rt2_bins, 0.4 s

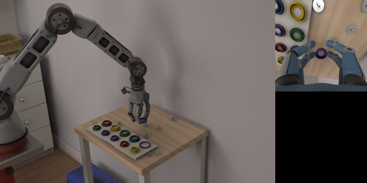R 809 -286 862, 1 1 -100, 96 29 1, 26, tips 18 -22 146, 18 21 145, -18 24 146, -18 -25 146. Base. Camera -122 -1353 1634, 60 69 -41, 74 -67 -5

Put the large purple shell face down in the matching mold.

0 85 75 123 127 128 109 202 128 128 128 128 128 128 128 128 128 128 128 128 128 128 128
